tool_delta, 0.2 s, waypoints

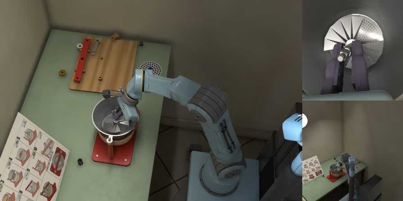R -77 1308 793, -52 82 -22, -38 1 93, 11. Base. Camera 1473, 4 84 55, 100 -4 0

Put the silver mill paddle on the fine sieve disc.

R500500500500500500515 B500501500
